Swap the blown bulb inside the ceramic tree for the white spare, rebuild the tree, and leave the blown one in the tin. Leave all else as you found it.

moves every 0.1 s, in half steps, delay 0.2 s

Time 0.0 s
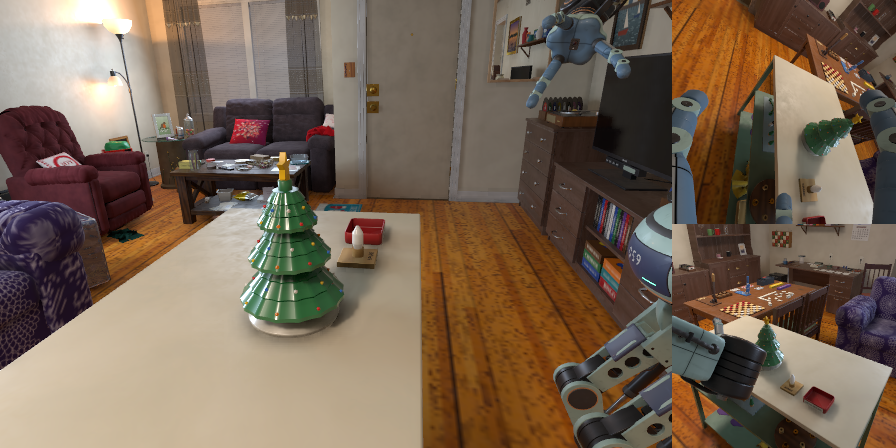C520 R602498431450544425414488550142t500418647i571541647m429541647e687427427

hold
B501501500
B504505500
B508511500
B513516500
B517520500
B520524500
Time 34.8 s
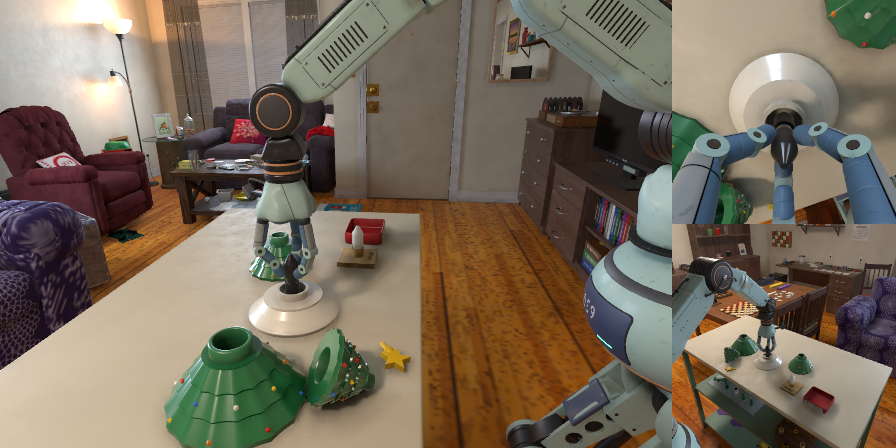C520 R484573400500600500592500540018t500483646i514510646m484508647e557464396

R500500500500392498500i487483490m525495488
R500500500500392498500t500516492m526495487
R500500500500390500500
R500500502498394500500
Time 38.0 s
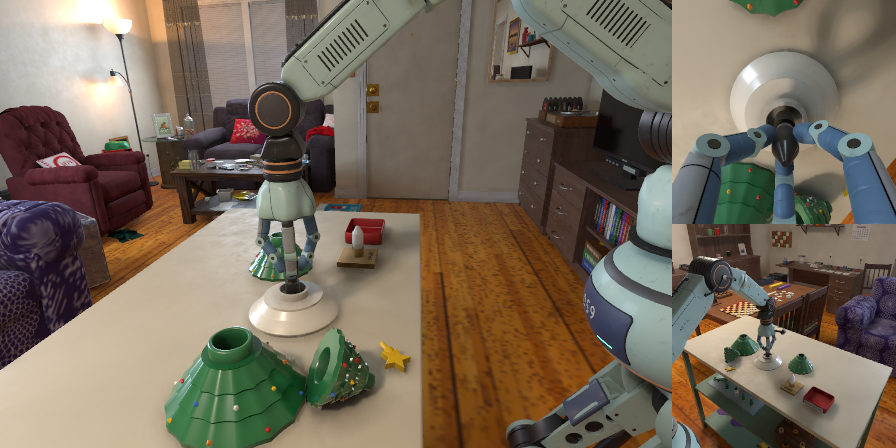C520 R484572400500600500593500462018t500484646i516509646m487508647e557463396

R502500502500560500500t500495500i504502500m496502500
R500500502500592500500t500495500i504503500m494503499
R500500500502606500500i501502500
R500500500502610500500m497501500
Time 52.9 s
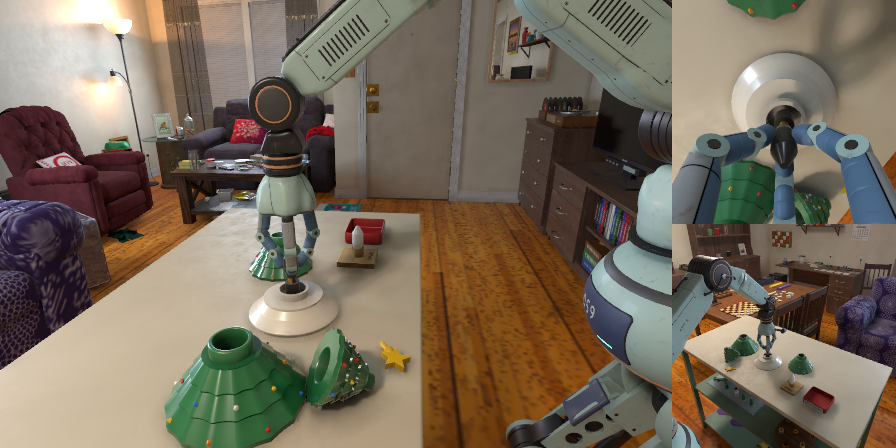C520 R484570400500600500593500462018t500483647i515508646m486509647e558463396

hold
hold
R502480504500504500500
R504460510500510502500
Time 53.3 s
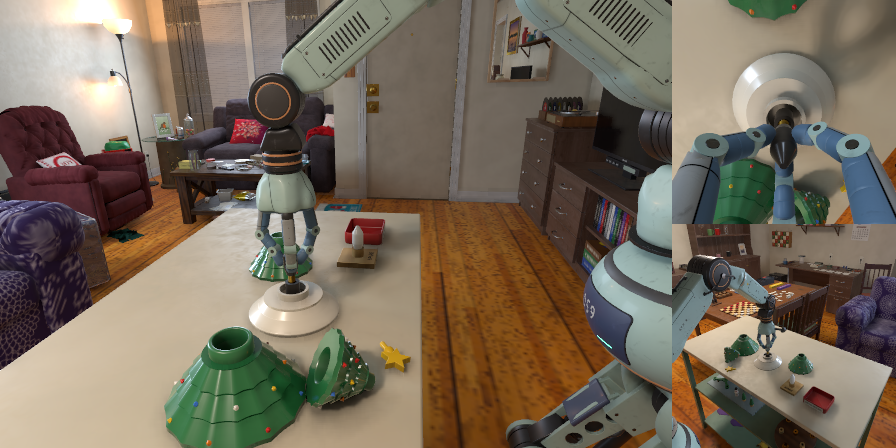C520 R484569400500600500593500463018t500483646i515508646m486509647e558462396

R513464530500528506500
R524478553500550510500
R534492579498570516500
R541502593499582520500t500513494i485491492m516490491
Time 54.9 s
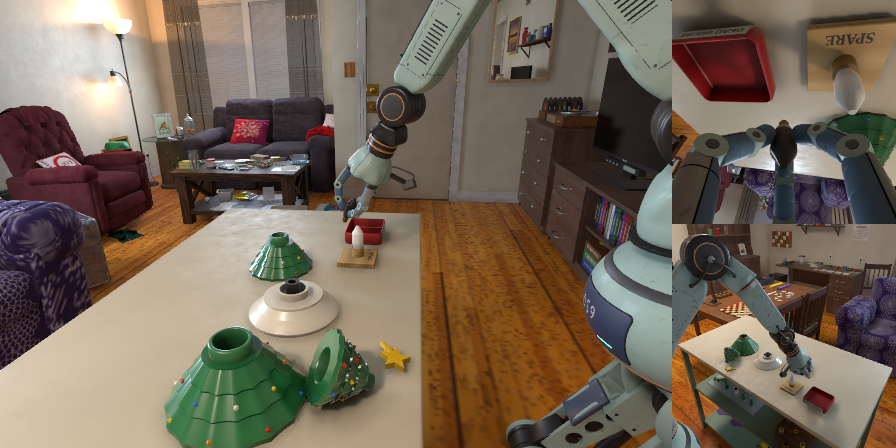C520 R512569468460587530427490433018t500483646i515508646m486509646e580446416

R534514573505528524500
R524510551501530522500
R511506524498520512500t500514493i484491491m516489490
R502502508t500512495i487492493m513491492
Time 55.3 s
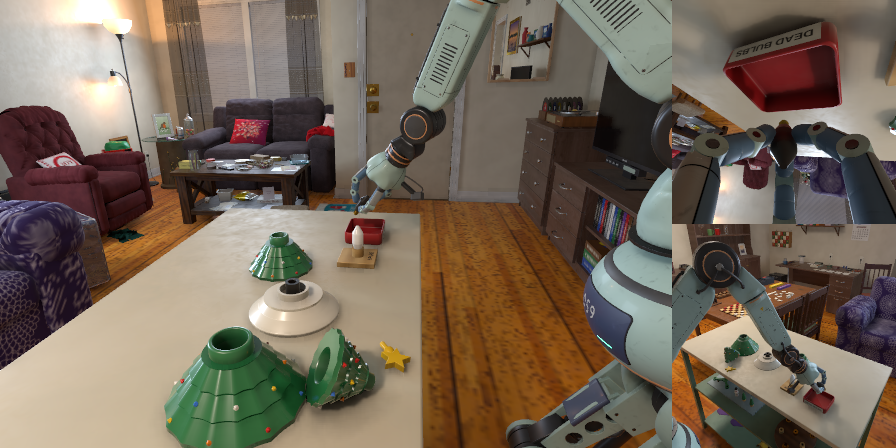C520 R519572486453577544417479449018t500483646i515508646m486509646e580449425

hold
R500500500m514491492
R500504498
R500518500
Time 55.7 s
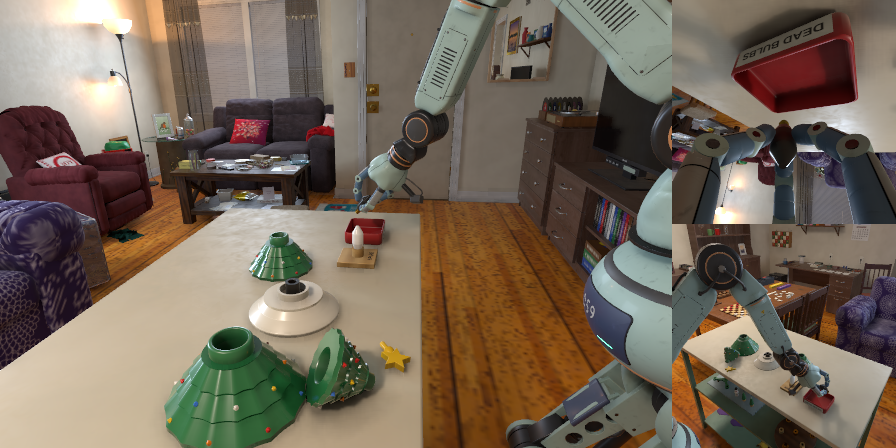C520 R520572488454576546415476454018t500483647i515508646m485508646e580451426

R500532504
R500542506
R500542504500500502500
R502534502
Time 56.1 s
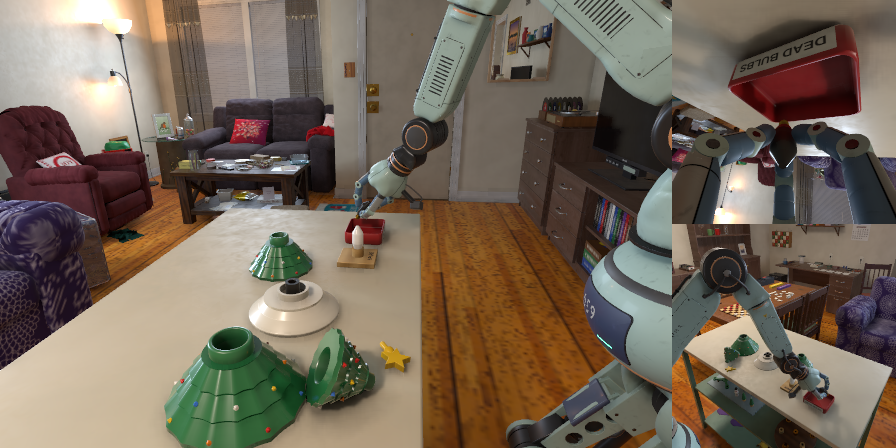C520 R520577489454576546415476454018t500483647i515508646m486508646e578453428

R502522500
R500510500
hold
hold
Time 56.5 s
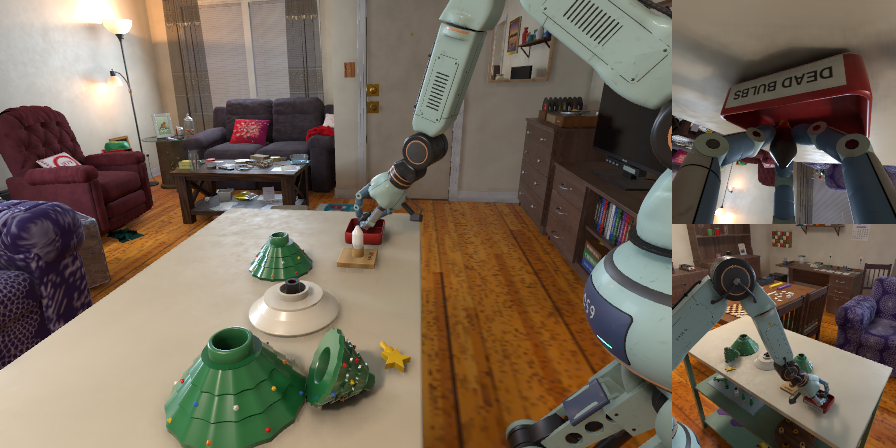C520 R520583489453575546415475454018t500483647i515508646m486508646e575458432

R500500500
Rt500509496i490494495m510493495
Rt500503499i497498499m504498499
R500498498t500499500i501500500m499501500
R502498498t500497500i503501500m497501500
R502498500t500495499i504502499m496502499
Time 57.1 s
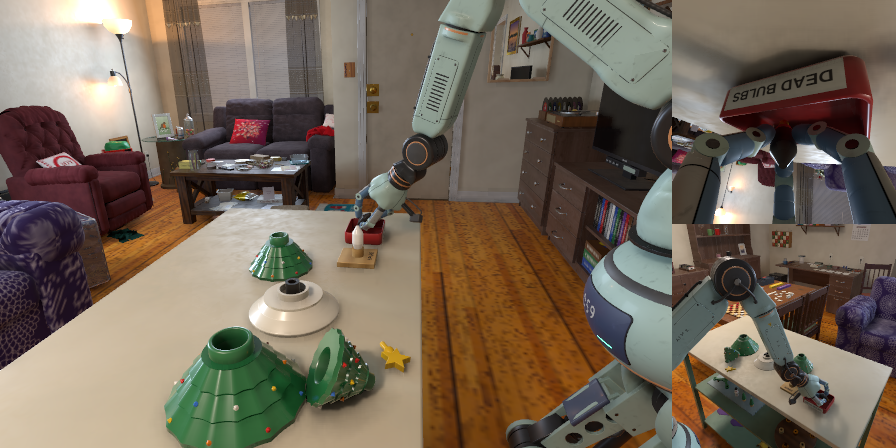C520 R520584489453575546415475454019t500482647i515508646m485509647e574458432

R502498500t500494500i505504500m494503500
R502494498t500496500i504503500m496502500
R500478500
R498462498502498498500
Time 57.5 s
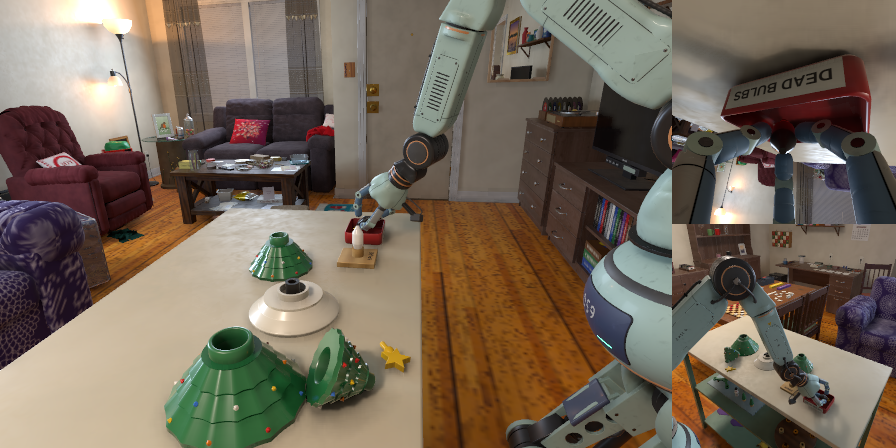C520 R521583489453575546415475454028t500477646i519510646m481511646e575458432

R496450486506488492500
R493448470514472486500
R490460448523452477500
R490474428531436471500
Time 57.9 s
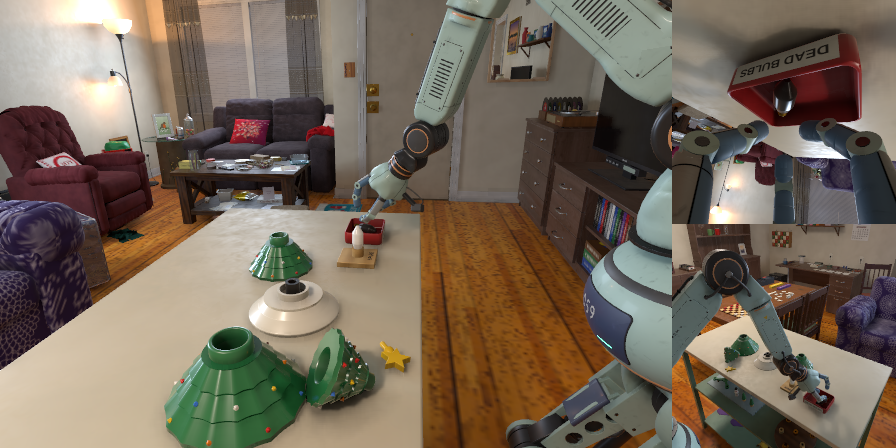C520 R520576487453576546416478450033t500475647i521512646m479512647e578453428

R490480418537428469500
R490482418539426471500
R488482416541424471500
R488482416541426473500
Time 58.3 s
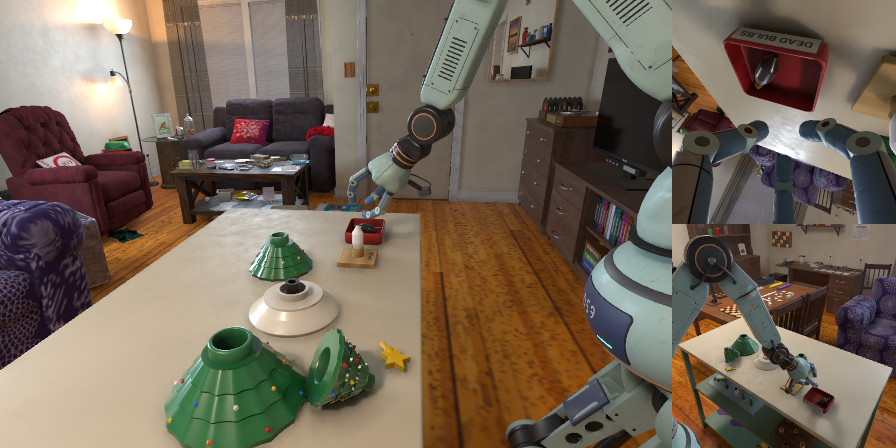C520 R518568471448575541451513414033t500475647i521512646m479512647e583445417

R490484418539426475500
R490486424537430477500
R492488440532444483500
R495490458522462489500
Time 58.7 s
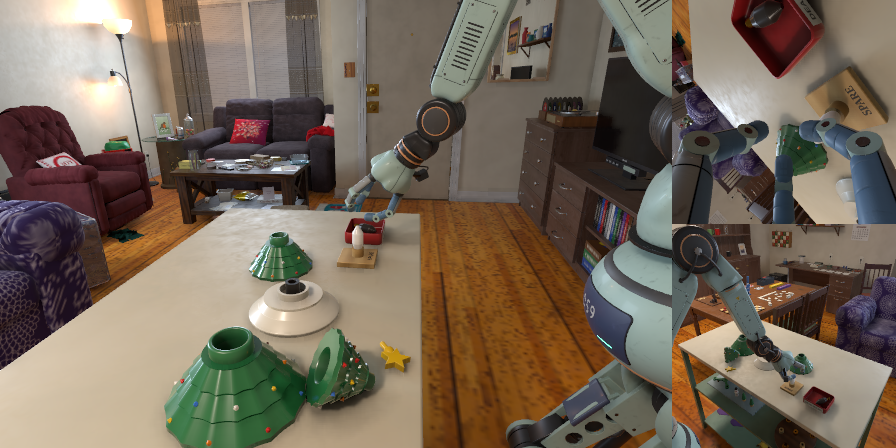C520 R516565455443575535500542409033t500475647i521512646m479512647e585441411

R497496480510480496500
hold
R500500500500500500500
R500500500
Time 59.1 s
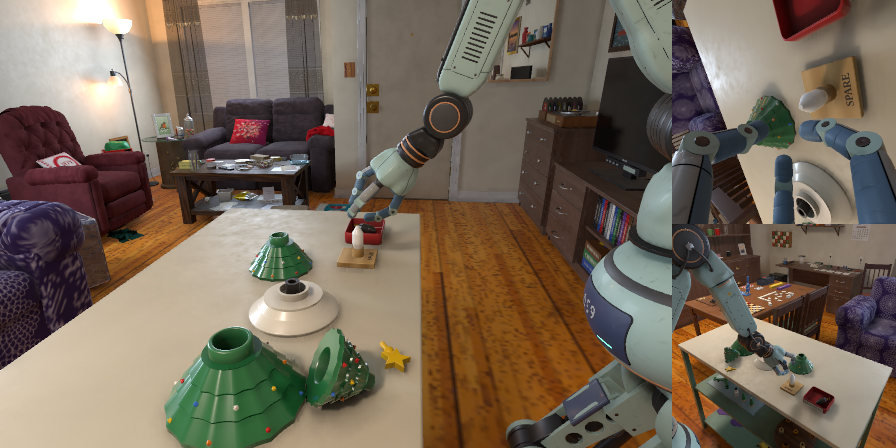C520 R514563445440574530531556423033t500475647i521512646m479512647e587439407

hold
Rt500497500i503502500m497502500
R498502504498500494500
R498504506496500486500
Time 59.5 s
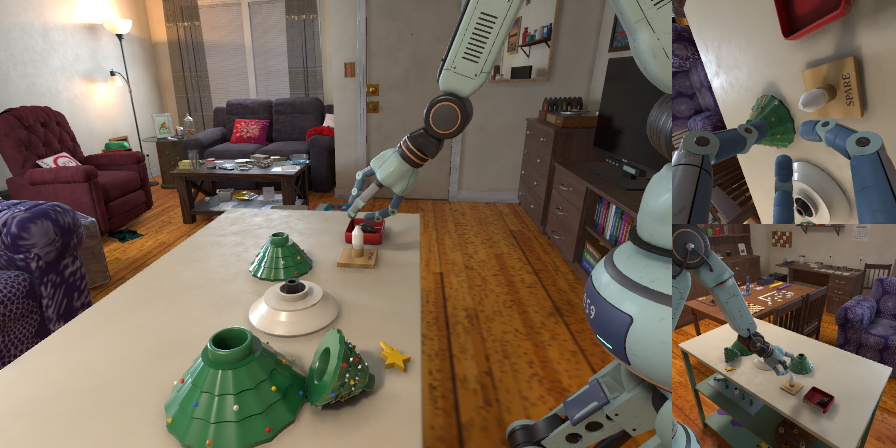C520 R514563445440574530531556423034t500475647i522513646m478512647e587439407

R496506508491502478500
R496506510489502472500
R496506512487502468500
R496506512487502466500
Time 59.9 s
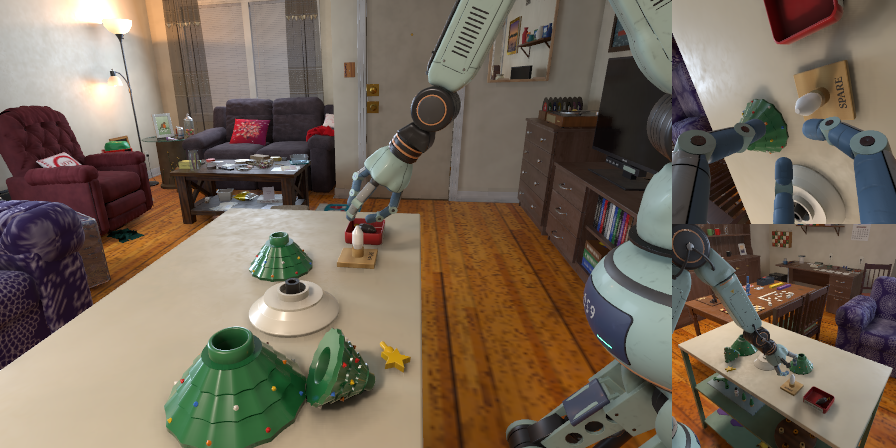C520 R514564446450582527537548420040t500472647i524514646m476514647e587439407

R496508512487502464500
R496508514485502464500
R496508514481500467500
R494508512479500467500
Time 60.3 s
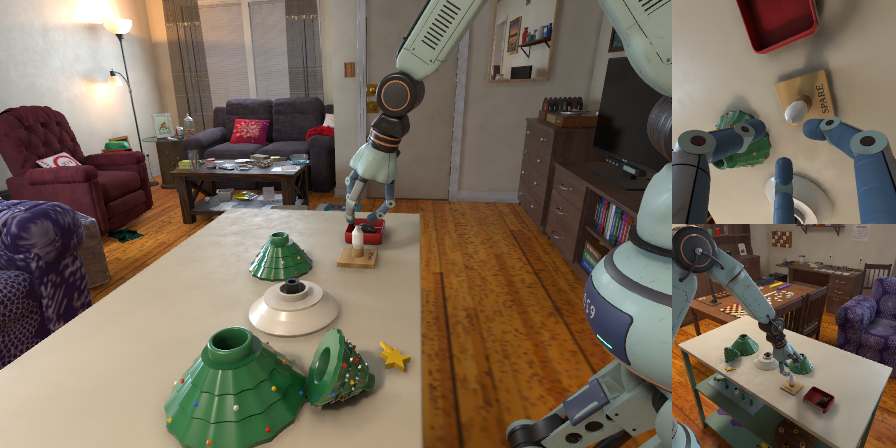C520 R514566448473594518546529416040t500472647i524514646m476514647e583442409

R496510510481500473500
R498514508483500478500
R500528506490500486500
R500544504496500492500
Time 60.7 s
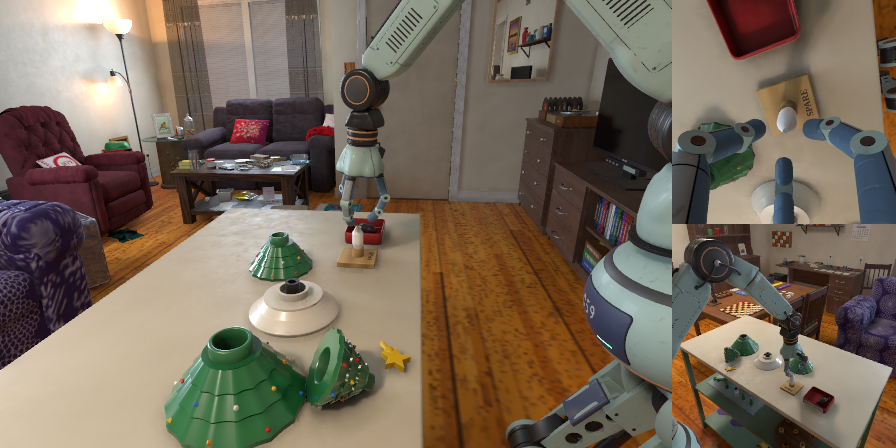C520 R514568450495600504550506413040t500472647i524514646m476514647e576449415

R500548500
R498542500
R500524500
hold
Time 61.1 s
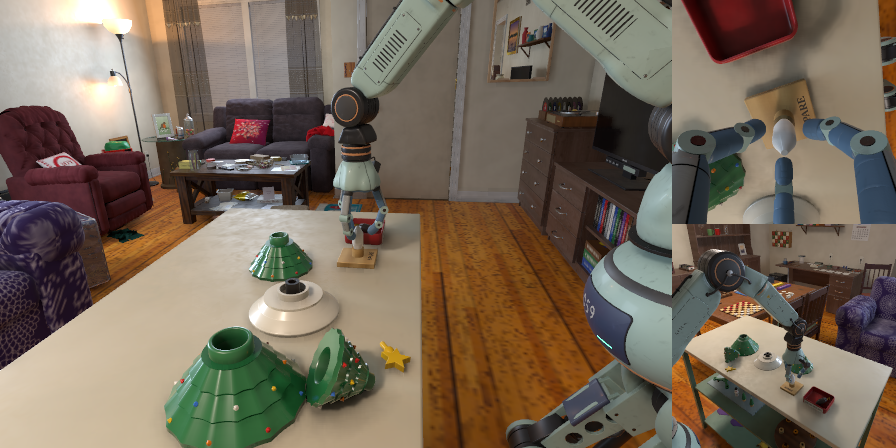C520 R514578451500600500550500413040t500472647i524514646m476514647e569456419

hold
R500500500
Rt500505500i496498500m505497500
R500504498
R500504498t500505500
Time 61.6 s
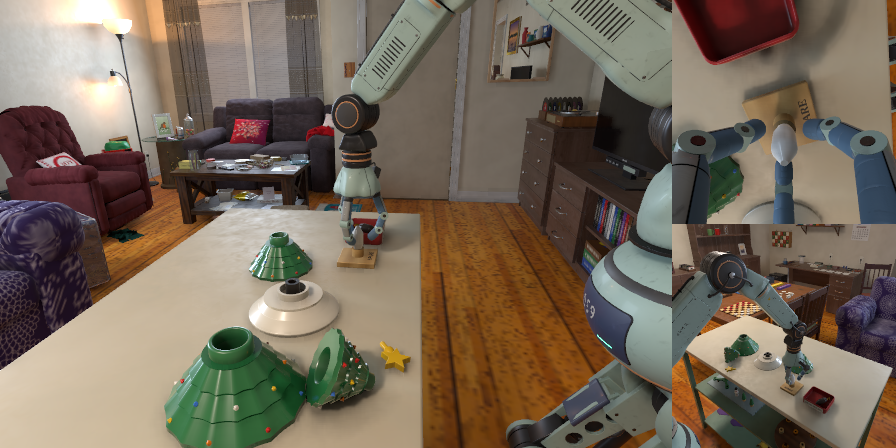C520 R514579451500600501550501413040t500472647i524514646m476514647e569457419

Rt500505500i496498500m505497500
Rt500505500i497498500m505497500
Rt500505500i497498500m505497500
Rt500505500i496498500m505497500
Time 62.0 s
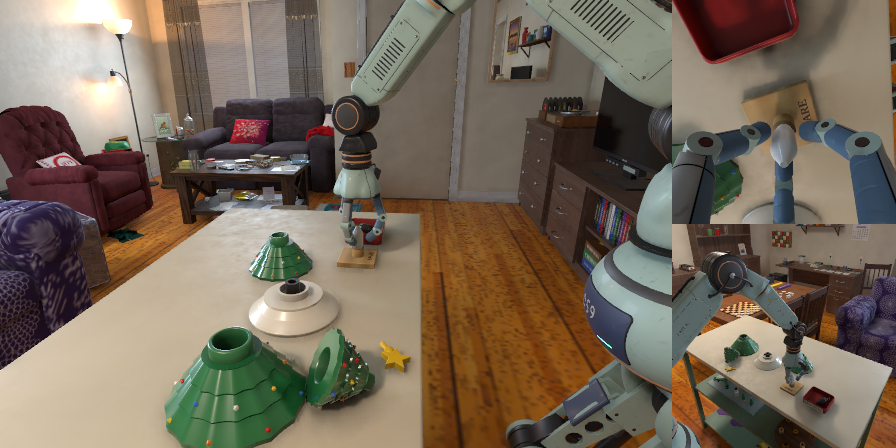C520 R514580451500600501550501413027t500479647i520512646m482510647e568457419

Rt500501500m501500500
Ri496498500
R500502500t500505498i496497498m507496497
Rt500512495i490494494m515491492
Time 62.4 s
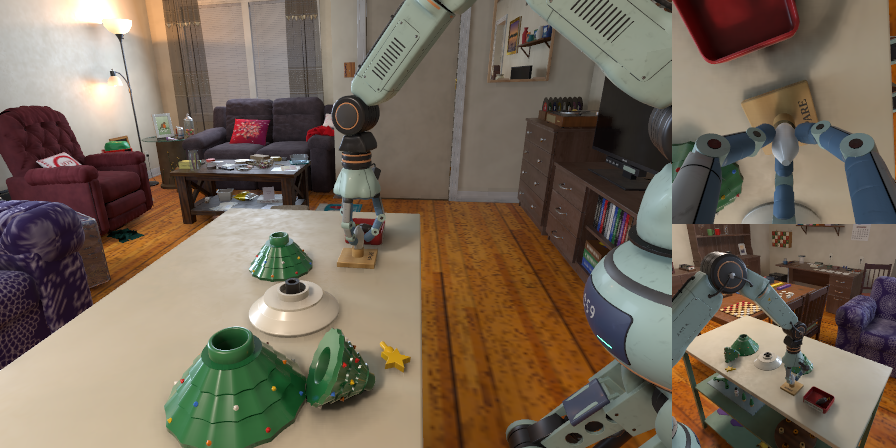C520 R514579451500600501550501413021t500482647i517510647m485509648e569457419

R500498500t500514494i487492493m517490491
R500490500
R500474500t500512494i487493493m515490491
R498460498
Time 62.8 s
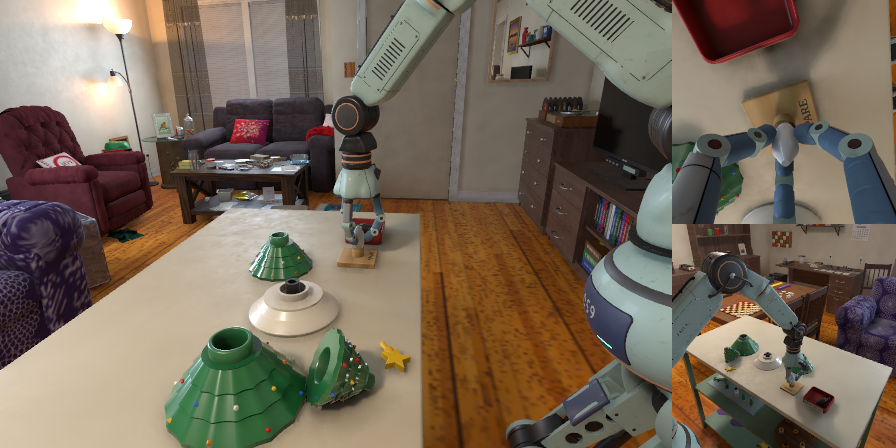C520 R514579451500600501550501413018t500484647i516509646m486509647e569457419

R490452484500494500500
R479456465500488500500
R466470443500480498500
R456484425498472498500
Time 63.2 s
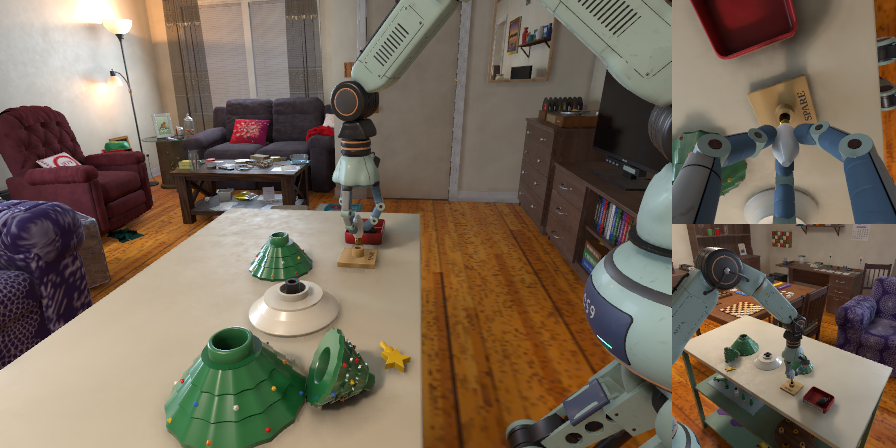C520 R513572449500600501551501414018t500484646i516510646m486509647e571453417

R450490417498468500500
R449490415500468500500
R449490415500468500500
R449490413498468500500
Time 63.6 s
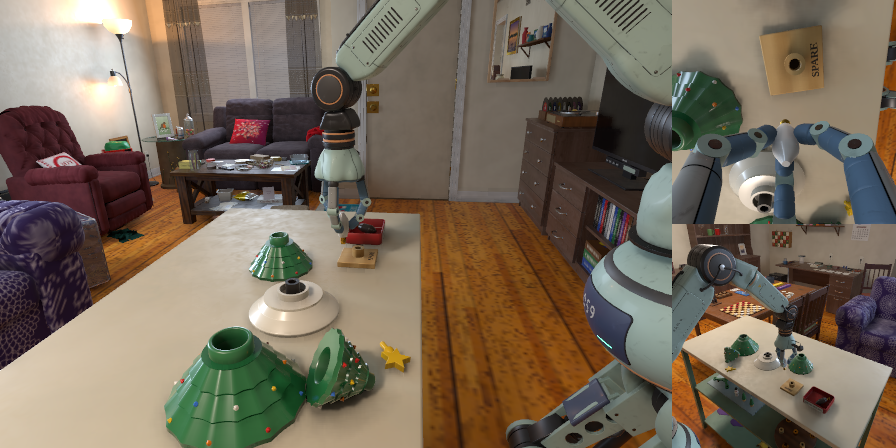C520 R503567432500600500569500428018t500484646i516510646m486509647e568453408

R447490416498470500500
R450490417500470500500
R454490423500470502500
R460494433498474502500
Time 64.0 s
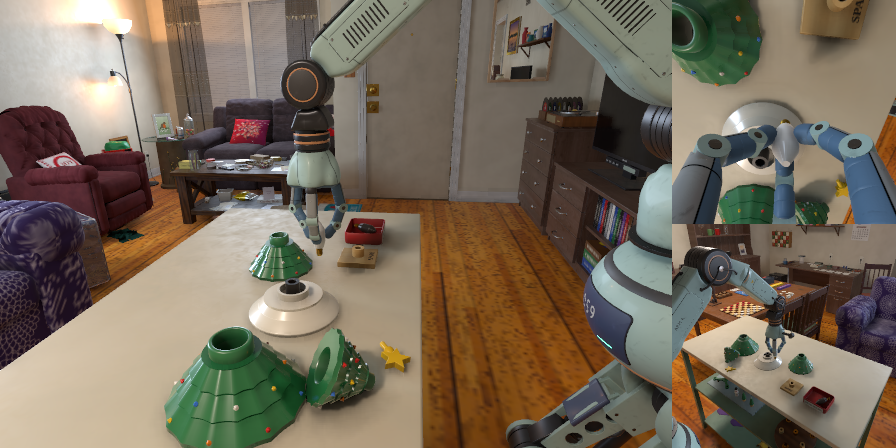C520 R493565415501600500583500444018t500484646i516510646m486509647e565456402

R475508455498484500500
R485518476500492500500
R494514490
hold
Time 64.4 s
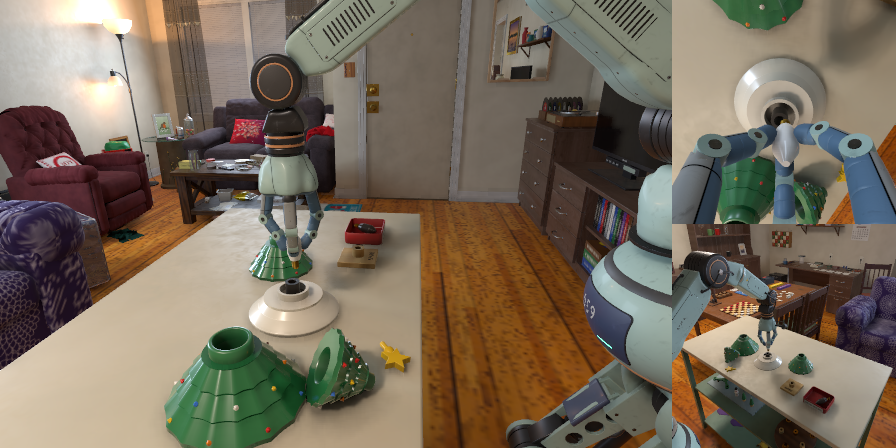C520 R485564401500600500591500460018t500484646i516510646m486509647e560460396

hold
hold
R500508500
R500516498i486493493m514489491
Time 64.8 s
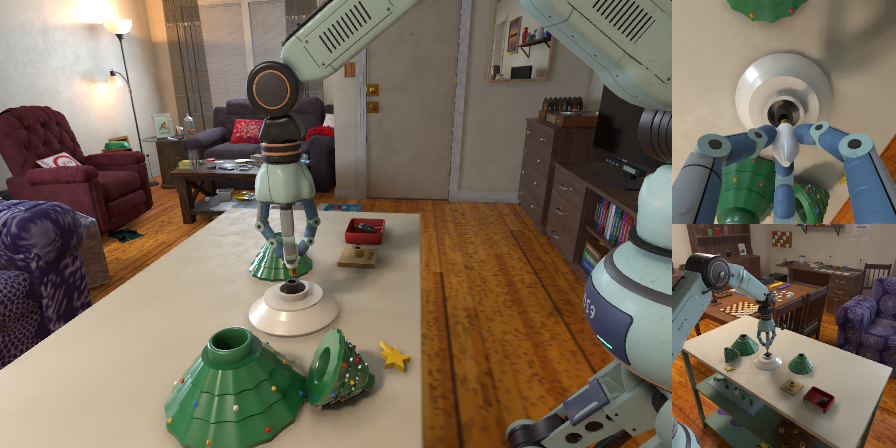C520 R484566400500600501592500461018t500484646i516510646m486509647e559461396

R500520498
R500518498
R500516500
R500514500
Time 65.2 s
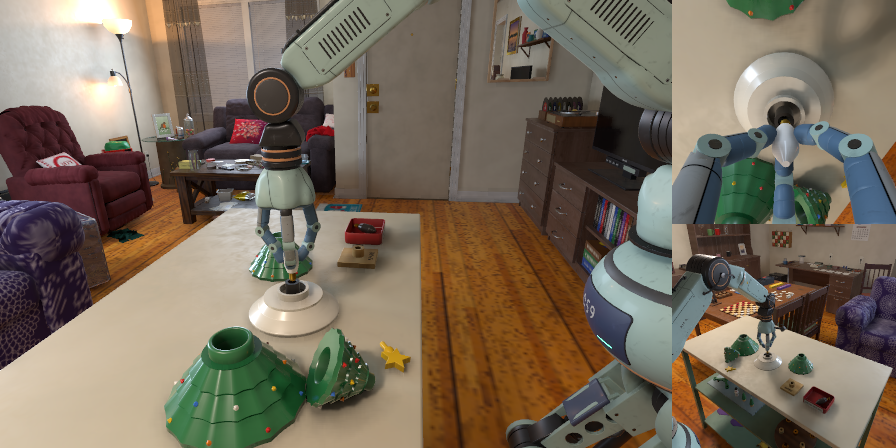C520 R484568400500600500592500461018t500484646i516510646m486508647e558462396

R500510500
hold
Rt500513494i485491492m517489490
Rt500515493i483490490m518488489
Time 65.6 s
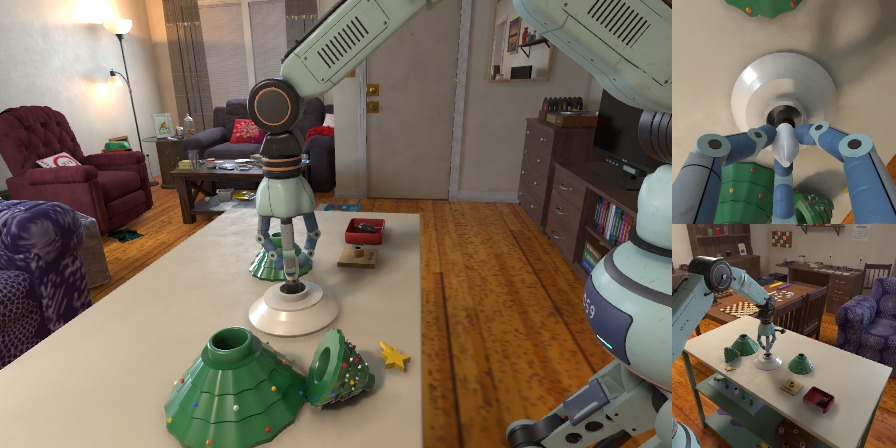C520 R484571400500600501592500461018t500484646i516510646m486508647e557463396

R500502498500506500500t500516492i481489489m520487487
R500502498500546500500
R500502500500588500500
R500502500500606500500
R502502498500610500500
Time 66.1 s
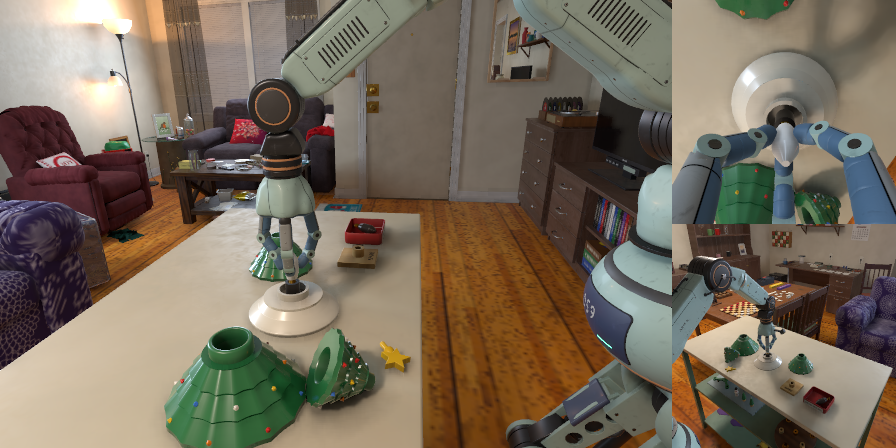C520 R484571400500600500580500441017t500484646i516509646m486508646e557463396

R502502498500608500500
R500502498500608500500
R500502498500610500500
R502502498500608500500
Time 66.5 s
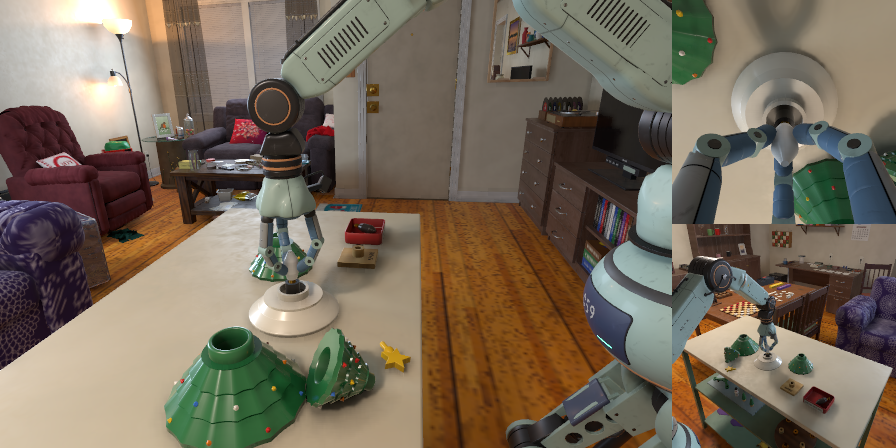C520 R484571400500600500522500402017t500484647i516509646m486507647e557463396

R500504496500610500500
R500502496500610500500
R500502496500608500500
R500504496500608500500
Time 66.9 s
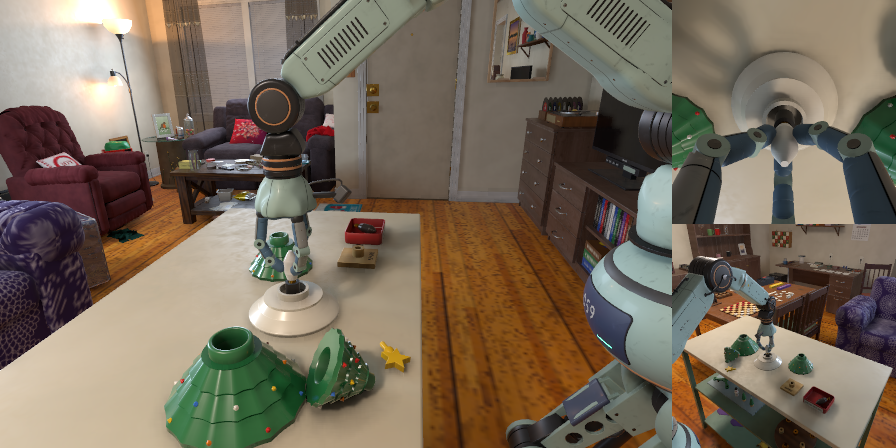C520 R484571400500600500442500418017t500483647i515509646m486507646e557463396

R500502496500608500500
R500502496500610500500
R498502496500610502500i483490489m521489487
R498502496500610502500
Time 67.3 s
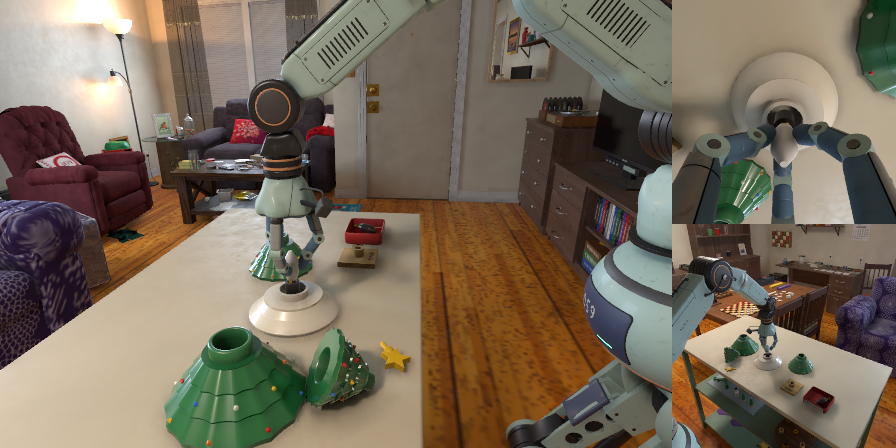C520 R484571400500600500400500496017t500483647i515509646m485507647e557463396

R498502496500610500500
R498502496500610500500
R498502496500610502500
R498502496500608502500
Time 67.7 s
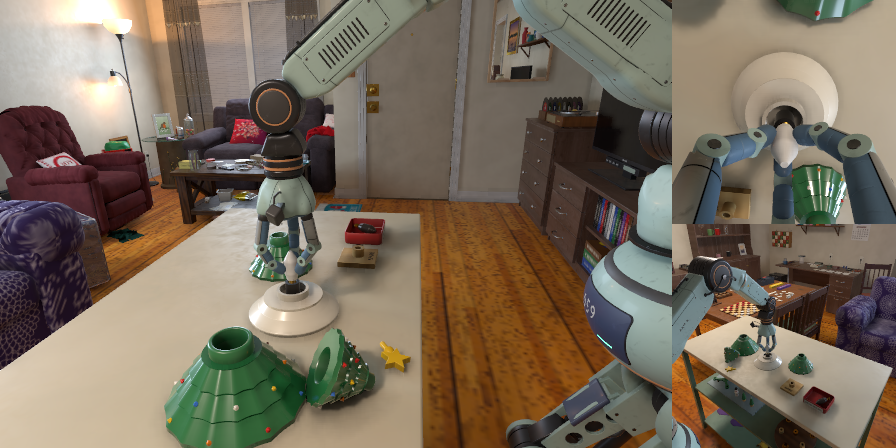C520 R484571400500600500423500563017t500484647i515509645m485507647e557463396

R496502498500608500500
R496502498502608500500
R496502498502610502500
R498502498500610502500
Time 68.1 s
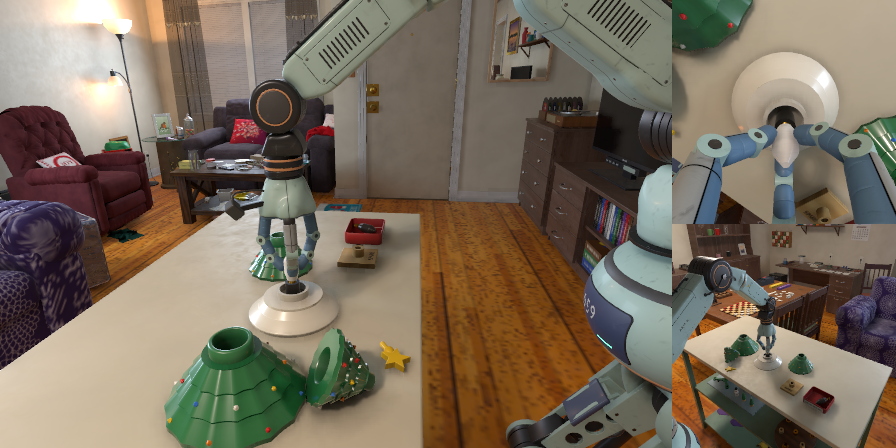C520 R484571400500600499494501600017t500484646i515510645m486508647e557463396

R498502500500610502500
R498502500500602500500i482488489
R498502500500566500500
hold
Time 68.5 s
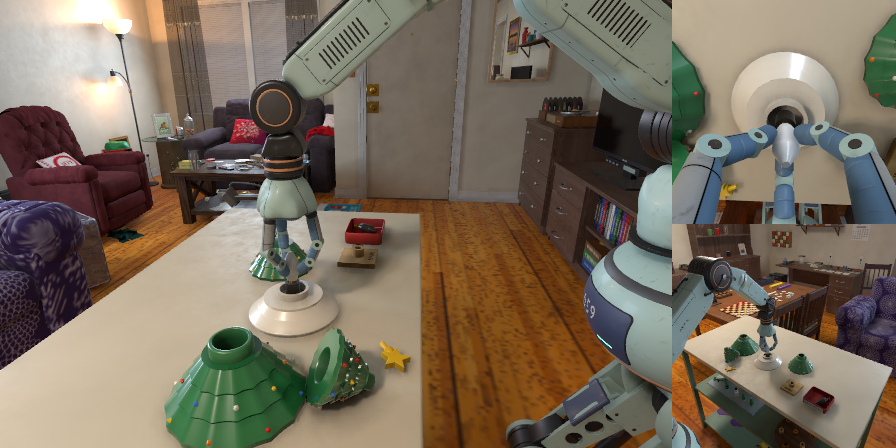C520 R484572400500600500569500572017t500484646i516509645m486508647e558463396

hold
hold
R498502500502496500500t500508496i490494495m511493494
R498502500502492500500t500499500i499500500m501500500
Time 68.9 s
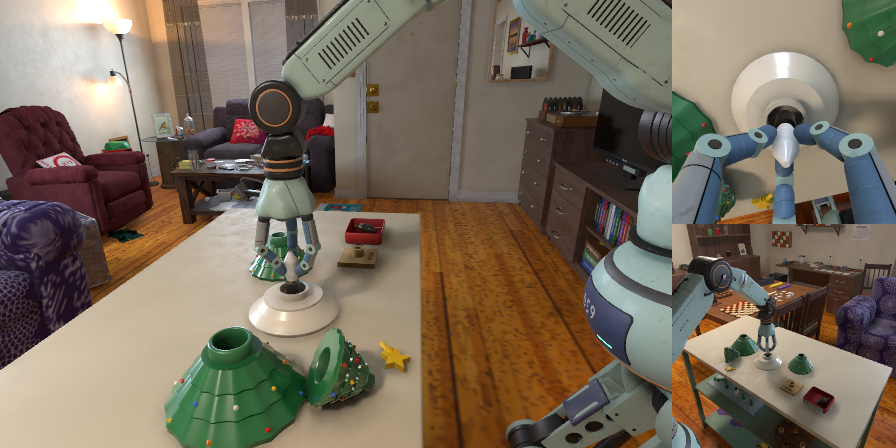C520 R484572400500600499587501549017t500484646i516509645m486508646e557463396

R500500502500486500500t500498500i502501500m498501500
R500500502500474500500t500496500i504502500m497502500
R500500502500442500500t500494500i505502500m495503500
R500500502500408500500t500494500m495504500
